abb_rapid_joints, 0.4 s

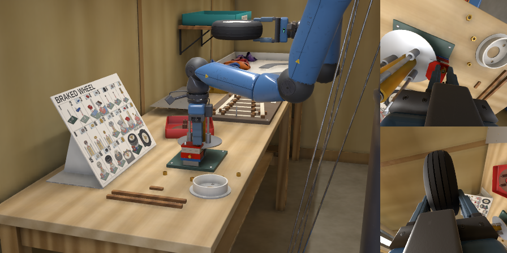R joints 84 -8 124 89 -87 26, 334 -492 401, 100 5 0, 0 0 -100, 68. L joints -24 10 89 0 -99 -150, 464 44 99, 0 0 -100, -10 100 0, 18. Torso joints 817. Camera 179 1456 556, 21 -94 -28, -98 -21 -1
T_ROB_R: MoveAbsJ [83.9,-7.9,123.8,88.5,-87.2,25.8], vmax, fine, tool0;
T_ROB_R: g_MoveTo 67.8;
T_ROB_L: MoveAbsJ [-24.0,10.3,88.6,0.1,-98.9,-150.2], vmax, fine, tool0;
T_ROB_L: g_MoveTo 18.0;
Set_torso [817.3];

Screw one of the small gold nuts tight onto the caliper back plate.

T_ROB_R: MoveAbsJ [84.0,-8.2,123.4,90.0,-86.6,25.0], vmax, fine, tool0;
T_ROB_R: g_MoveTo 57.7;
T_ROB_L: MoveAbsJ [-24.0,10.1,88.2,0.1,-98.3,-138.8], vmax, fine, tool0;
